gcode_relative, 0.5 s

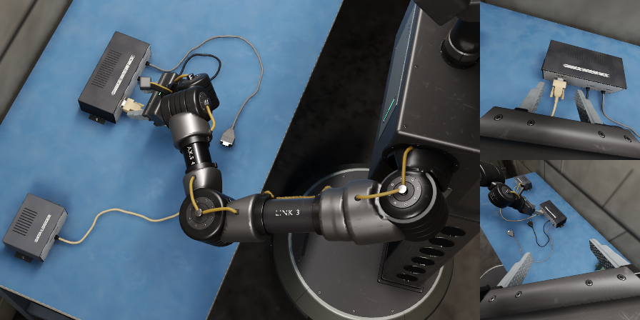R 451 -292 342, 61 40 -68, 74 -60 31, 110. L 647 27 71, 69 -10 -72, -14 -99 0, 60. Base. Camera 295 760 1714, 6 -37 -93, -97 -24 4

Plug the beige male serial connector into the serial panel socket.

T2 G91 G1 X-32.9 Y2.3 Z51.3 A-0.2 B-0.2 C-0.2 S59.7
